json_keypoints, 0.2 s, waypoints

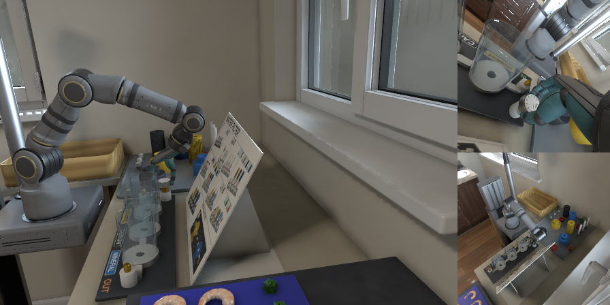R 409 -26 71, 0 0 -100, -95 32 0, 34, tips 13 16 104, 18 63 105, 3 64 105. Base. Camera 484 -1009 449, 12 95 -29, 99 -14 -5
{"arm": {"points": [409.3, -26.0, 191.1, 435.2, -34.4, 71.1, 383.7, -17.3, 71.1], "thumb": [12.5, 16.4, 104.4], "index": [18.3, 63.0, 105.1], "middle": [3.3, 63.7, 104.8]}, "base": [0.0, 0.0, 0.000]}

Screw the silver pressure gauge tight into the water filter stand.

{"arm": {"points": [408.0, -25.2, 190.8, 420.7, -40.7, 70.8, 395.6, -9.8, 70.8], "thumb": [15.4, 43.5, 96.3], "index": [17.3, 44.1, 100.1], "middle": [3.6, 53.9, 102.4]}}
